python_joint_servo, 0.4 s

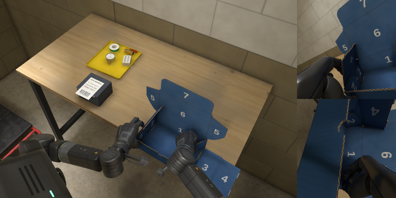R joints 66 33 -80 101 20 -62 13, 572 -102 902, 53 -40 -75, 61 79 2, 0, tips 11 38 124, 25 49 124, 5 50 123, -10 43 56, -22 42 51. L joints 45 27 -68 122 -19 -100 86, 484 95 944, 55 1 -84, -78 -36 -52, 60, tips 14 -9 124, 23 -83 125, 6 -84 125, -10 -41 66, -22 -39 59. Torso joints 305. Base. Camera 5 -254 1870, 54 35 -77, 54 -84 0
right.servo_j([1.148, 0.575, -1.390, 1.768, 0.342, -1.088, 0.221])
right.gripper.move(0.000)
right.move_thumb(0.011, 0.038, 0.124)
right.move_index(0.025, 0.049, 0.124)
right.move_middle(0.005, 0.050, 0.123)
right.move_ring(-0.010, 0.043, 0.056)
right.move_little(-0.022, 0.042, 0.051)
left.servo_j([0.778, 0.465, -1.180, 2.123, -0.326, -1.749, 1.508])
left.gripper.move(0.060)
left.move_thumb(0.014, -0.009, 0.124)
left.move_index(0.023, -0.083, 0.125)
left.move_middle(0.006, -0.084, 0.125)
left.move_ring(-0.010, -0.041, 0.066)
left.move_little(-0.022, -0.039, 0.059)
torso.move(0.305)
base.move(0.000, 0.000, 0.000)

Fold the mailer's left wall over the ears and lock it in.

right.servo_j([1.138, 0.572, -1.401, 1.745, 0.347, -1.073, 0.216])
right.move_thumb(0.020, 0.073, 0.106)
right.move_index(0.019, 0.035, 0.118)
right.move_middle(0.005, 0.037, 0.116)
right.move_ring(-0.010, 0.044, 0.055)
right.move_little(-0.021, 0.041, 0.051)
left.servo_j([0.912, 0.500, -1.143, 2.069, 0.113, -1.551, 1.245])
left.gripper.move(0.058)
left.move_thumb(0.015, -0.012, 0.124)
left.move_index(0.024, -0.084, 0.125)
left.move_middle(0.006, -0.082, 0.125)
left.move_ring(-0.010, -0.040, 0.065)
left.move_little(-0.021, -0.038, 0.059)
torso.move(0.304)
